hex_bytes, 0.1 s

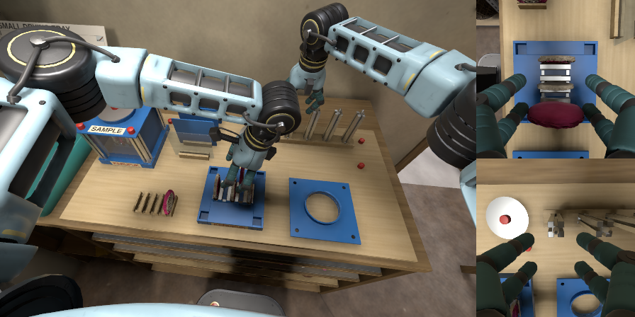R 172 411 488, 2 99 14, 99 0 -12, 43, tips 19 -30 131, 19 30 131, -19 30 131, -19 -30 131. L -9 445 281, -34 94 4, 12 0 99, 62, tips 19 39 131, 19 -39 131, -19 -40 132, -19 40 131. Base. Head 7 54. Camera 1463, 0 81 59, 100 0 0

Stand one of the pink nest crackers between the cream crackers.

8008008008008008009B78008008008008008008008008008008008007D87FB8548008008007218008008008008008008008087F4800800800800800800800800
